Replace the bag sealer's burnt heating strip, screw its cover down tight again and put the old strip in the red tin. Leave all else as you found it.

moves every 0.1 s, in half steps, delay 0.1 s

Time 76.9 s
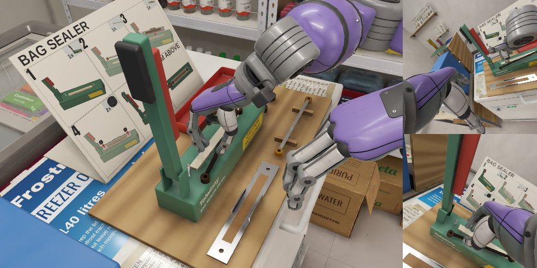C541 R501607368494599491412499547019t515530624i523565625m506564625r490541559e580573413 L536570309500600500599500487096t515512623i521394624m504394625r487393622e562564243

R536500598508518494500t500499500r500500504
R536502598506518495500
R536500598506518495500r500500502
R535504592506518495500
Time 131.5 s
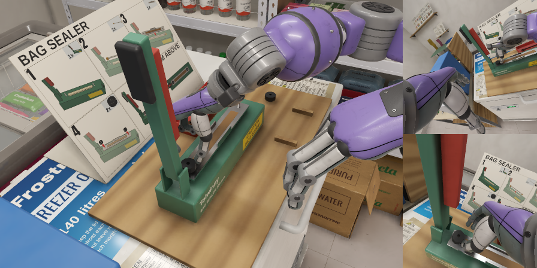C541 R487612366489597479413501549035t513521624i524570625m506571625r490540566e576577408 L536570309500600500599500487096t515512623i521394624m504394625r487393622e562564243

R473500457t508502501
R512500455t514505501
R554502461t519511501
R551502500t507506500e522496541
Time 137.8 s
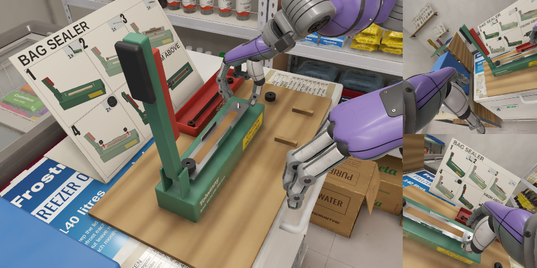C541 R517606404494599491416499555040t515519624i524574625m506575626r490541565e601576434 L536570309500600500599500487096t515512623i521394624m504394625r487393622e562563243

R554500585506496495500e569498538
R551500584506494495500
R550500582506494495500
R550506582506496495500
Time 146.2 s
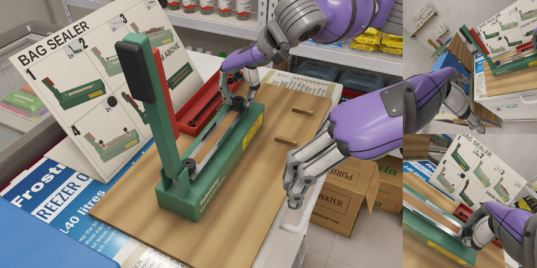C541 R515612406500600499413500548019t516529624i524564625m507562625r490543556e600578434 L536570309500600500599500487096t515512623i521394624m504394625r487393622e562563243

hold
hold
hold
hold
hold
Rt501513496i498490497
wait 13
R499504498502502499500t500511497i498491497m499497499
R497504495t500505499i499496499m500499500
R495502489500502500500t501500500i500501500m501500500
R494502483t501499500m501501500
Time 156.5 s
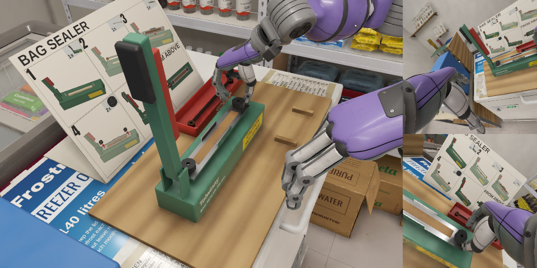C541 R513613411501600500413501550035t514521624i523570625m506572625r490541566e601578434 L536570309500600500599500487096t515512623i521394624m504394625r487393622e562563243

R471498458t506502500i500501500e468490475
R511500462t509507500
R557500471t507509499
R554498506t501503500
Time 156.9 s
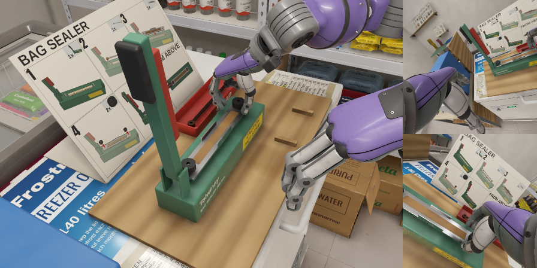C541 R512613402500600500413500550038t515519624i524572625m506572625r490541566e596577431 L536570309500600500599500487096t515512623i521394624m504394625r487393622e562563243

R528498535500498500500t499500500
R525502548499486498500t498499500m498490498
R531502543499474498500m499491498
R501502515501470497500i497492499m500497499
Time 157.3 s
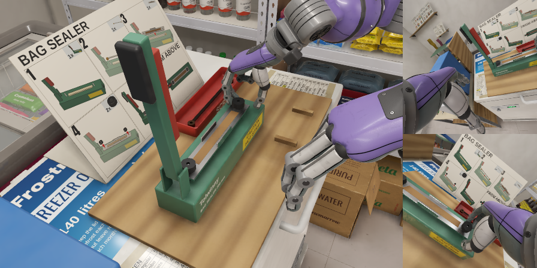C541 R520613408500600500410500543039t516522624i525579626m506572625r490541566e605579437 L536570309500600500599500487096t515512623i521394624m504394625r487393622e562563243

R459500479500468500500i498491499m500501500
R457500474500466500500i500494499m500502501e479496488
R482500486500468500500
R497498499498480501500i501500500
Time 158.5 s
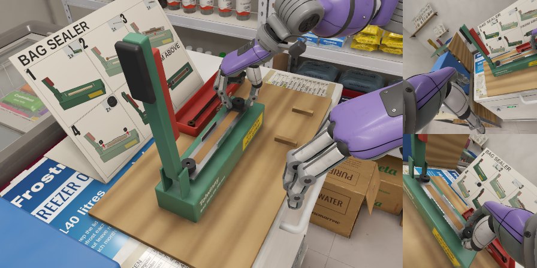C541 R515613406500600499401500514027t516525625i524566626m506568625r490541566e605579437 L536570309500600500599500487096t515512623i521394624m504394625r487393622e562563243

Rt499506500i500498500m500495500
Rm500495500
Rt500502499i499496499m500499499
Rt501513496i498490497m500494497r500500499
Rt502522492i498485495m500490495r500500497
R500500500500502500500t502523492
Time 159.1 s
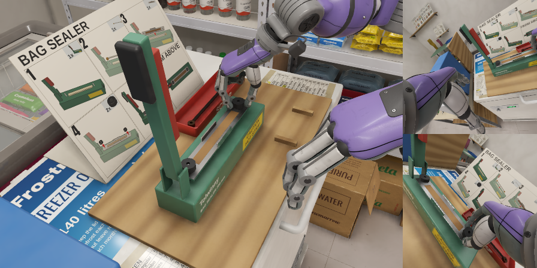C541 R515613406500600499401500514021t515528625i524565626m506563625r490541566e605579437 L536570309500600500599500487096t515512623i521394624m504394625r487393622e562563243

R500500500500516500500r500500497
R500500500502530499500r500500497
R500500500502534499500m499490496
R500500500500536500500t504522493i497487496r500500497
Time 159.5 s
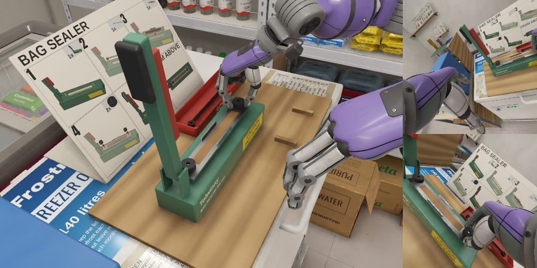C541 R515613406500600500403500525018t514530624i525563626m507563625r490541562e604579436 L536570309500600500599500487096t515512623i521394624m504394625r487393622e562563243

R501500502500536500500t506524492i497487496
R501500502500536500500t509527490i497486495m499488494r500501497
R501500502500536500500t509529489i497484495m499486494
R501500502502538499500t510531487i497484494r500501498e479490483
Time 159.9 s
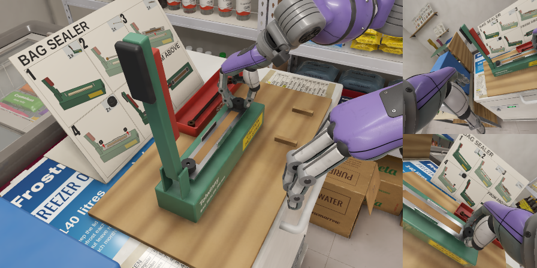C541 R515613406500600499413500550018t511530624i525562625m506563625r490541559e600578434 L536570309500600500599500487096t515512623i521394624m504394625r487393622e562563243

R501500502502538499500r500501498
R501500502500534500500i496483494m500486494
R501500502500528500500
R500500500502518499500t512530488r500501500
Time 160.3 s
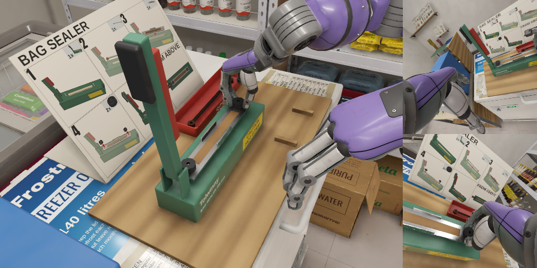C541 R515613406500600500428500570017t511530624i526562626m506562625r490542556e595577430 L536570309500600500599500487096t515512623i521394624m504394625r487393622e562563243

R500500500502514499500
R501500502500512500500
R501500502499512498500t513531487m499485493
R500500500499514498500
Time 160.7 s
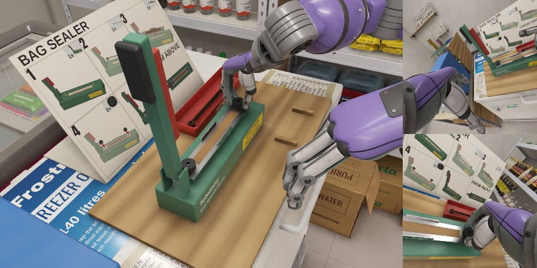C541 R515613406499600500439499579017t511530624i526562626m507563625r490543556e593577428 L536570309500600500599500487096t515512623i521394624m504394625r487393622e562563243

R500500500500498500500
Rt514531487i495483493
hold
R500500500500500500500
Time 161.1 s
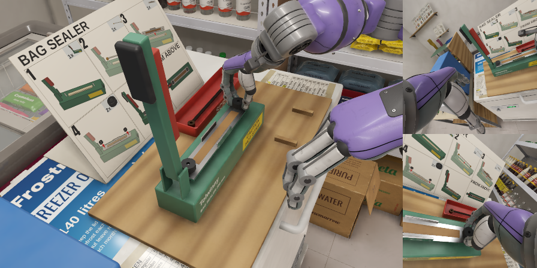C541 R515613406500600500440500580017t512530624i525562626m507562625r490543556e593577428 L536570309500600500599500487096t515512623i521394624m504394625r487393622e562563243

hold
Rt510521493i498488496m499490496
Rt502505499i499497499m500498499
R500498500t500499500i500501500m500501500
R500496500t500499500i499501500m500501500
R500496500t501498500i500502500m500502500
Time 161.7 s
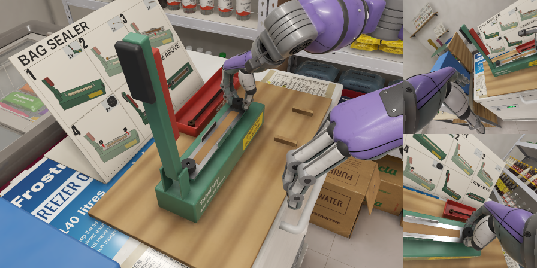C541 R515613406500600500439500579020t512528624i525563626m507563625r490543556e593577428 L536570309500600500599500487096t515512623i521394624m504394625r487393622e562563243

R500494500t501498500i500502500m500502500
R500486500500498500500t501494500i500507500m500506500r500499502
R500470500500492500500t502490500i499511500m500511500r500498506
R507454501500484500500t502488500i499513499m500513500r500497507
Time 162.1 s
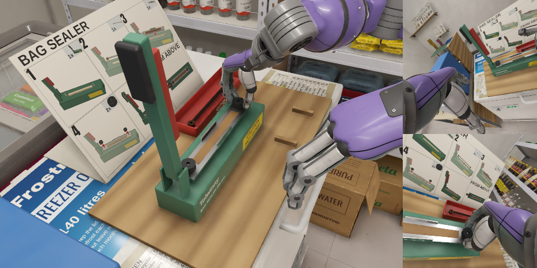C541 R515612406500600500439500580024t512526624i525566626m507566625r490543556e593576428 L536570309500600500599500487096t515512623i521394624m504394625r487393622e562563243

R530444503500476500500t502492500r500498506
R554440506500472500500r500499504
R574444511500470500500i500501500m499501500r500500503e568484545
R585454511500468500500e574488544
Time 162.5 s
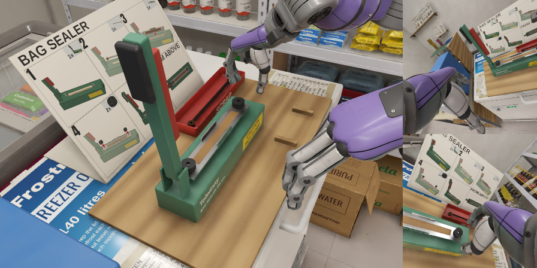C541 R519601406499600500429499570049t515515624i524579625m507579625r490540563e599573433 L536570309500600500599500487096t515512623i521394624m504394625r487393622e562563243

R584462509499470498500e574494540
R575466509499476498500
R557474508499488498500
R540482505
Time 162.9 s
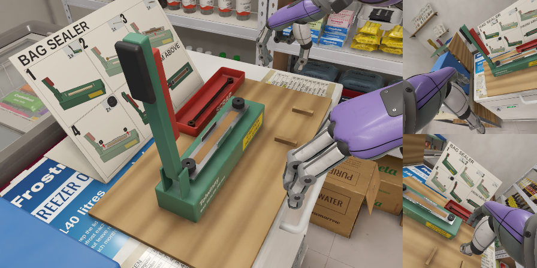C541 R537591409499600500415499552050t515514624i524579625m506579625r490540566e615571441 L536570309500600500599500487096t515512623i521394624m504394625r487393622e562563243

hold
R504498500
hold
hold
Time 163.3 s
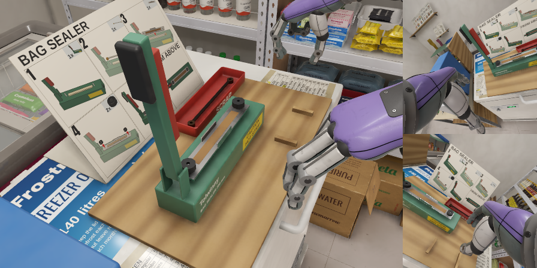C541 R544588409500600500413500550050t515514624i524579625m506579625r490540566e618571443 L536570309500600500599500487096t515512623i521394624m504394625r487393622e562563243

hold
hold
hold
hold
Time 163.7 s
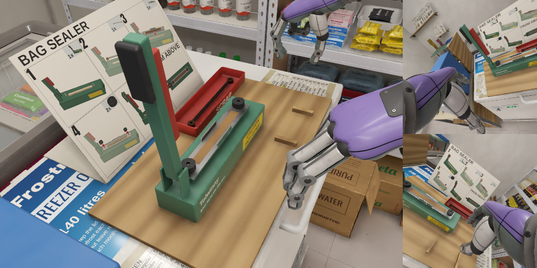C541 R544588409500600500413500550050t515514624i524579625m506579625r490540566e618571443 L536570309500600500599500487096t515512623i521394624m504394625r487393622e562563243

hold
hold
hold
hold
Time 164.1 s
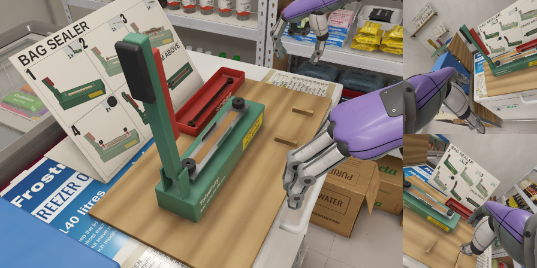C541 R544588409500600500413500550050t515514624i524579625m506579625r490540566e618571443 L536570309500600500599500487096t515512623i521394624m504394625r487393622e562563243

done
